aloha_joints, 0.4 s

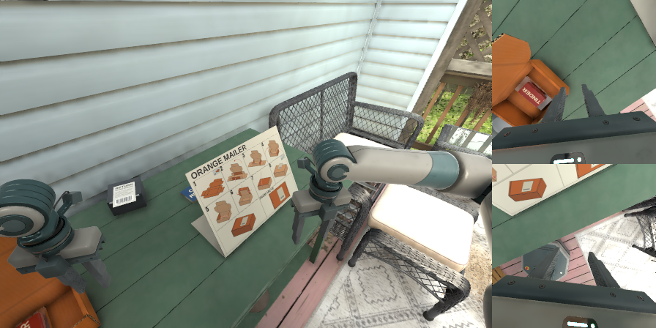R joints 76 58 -79 134 84 -95 75, 441 -271 137, 0 0 -100, 1 -100 0, 72. L joints 107 56 -117 135 88 -75 77, 436 273 138, 0 0 -100, 0 -100 0, 40. Torso joints 712. Base. Camera 142 -20 651, 78 -18 -60, -22 -97 0
[1.868, 0.985, -2.040, 2.354, 1.530, -1.303, 1.340, 0.31, 1.331, 1.014, -1.372, 2.344, 1.469, -1.657, 1.302, 0.56, 0.712, 0.000, 0.000, 0.000]

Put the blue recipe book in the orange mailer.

[1.869, 0.992, -2.041, 2.359, 1.527, -1.302, 1.339, 0.31, 1.333, 1.010, -1.372, 2.349, 1.470, -1.660, 1.310, 0.56, 0.712, 0.027, -0.065, -0.168]
